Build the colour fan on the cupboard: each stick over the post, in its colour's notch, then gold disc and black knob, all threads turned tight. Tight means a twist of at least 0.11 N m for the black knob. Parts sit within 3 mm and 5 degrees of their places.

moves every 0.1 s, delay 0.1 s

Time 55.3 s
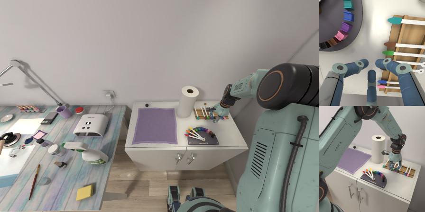C549 R600661352499600499550501587017t500483647i514509646m486508646e577540290

R487501534501553500500
R490505537501551499500
R497512537501547499500
R502516531501536500500
R506515521501519500500
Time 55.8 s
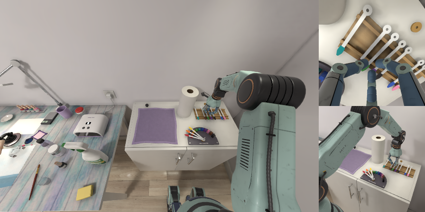C549 R596664371500600499599500512017t500483647i514509646m486508646e576552300

R506509510501506500500
R503504504
hold
hold
hold
R500506499
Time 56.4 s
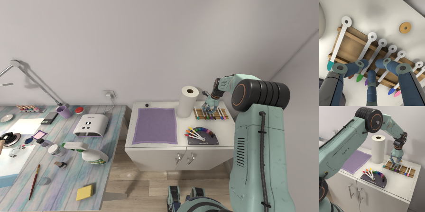C549 R597668375500600500600500501017t500483647i514509646m486508646e577559304

R500512499
R500513500
R500509500
hold
R500501500
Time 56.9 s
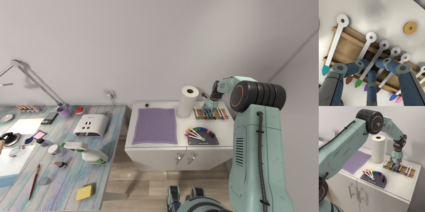C549 R597672375500600500600500502017t500483647i514509646m486508646e577562305

hold
hold
Rt500505500i497498500m504498500
hold
Rt500505500i497498500m504498500
Rt500500499i496497500m499500500
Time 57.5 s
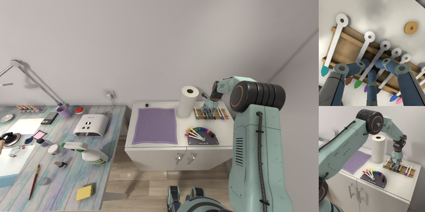C549 R597673375500600500600500502013t500486647i513508646m488507647e577562305

Ri496497500
Ri495497500
Rt500503499i499498499m503498499
Rt500505498i498498498m504497498
Ri499498498
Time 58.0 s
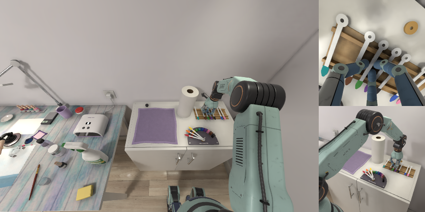C549 R597673375500600500600500502011t500485647i510506647m487508647e577562305

R500495500t500503499m502498499
R500489500500499500500m501498500
R501479499500492500500
R501472496500481500500
R502474486500467500500
